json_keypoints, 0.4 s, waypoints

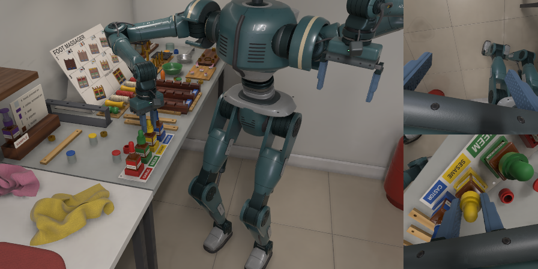R 389 -202 97, 0 -1 -100, 98 -20 0, 29. L 305 396 373, 0 0 -100, 0 -100 0, 110. Base. Camera 1174 567 753, -70 -48 -53, -57 82 1
{"right": {"points": [388.9, -201.0, 217.2, 364.7, -197.0, 97.2, 412.7, -206.7, 97.2]}, "left": {"points": [304.4, 396.2, 492.8, 304.6, 331.3, 372.8, 304.5, 461.3, 372.9]}, "base": [0.0, 0.0, 0.000]}

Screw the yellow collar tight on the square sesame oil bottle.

{"right": {"points": [388.9, -200.2, 217.5, 357.6, -194.7, 97.5, 420.3, -207.3, 97.6]}, "left": {"points": [304.6, 396.2, 492.7, 304.7, 331.3, 372.7, 304.6, 461.3, 372.8]}, "base": [-0.1, 0.0, 0.000]}
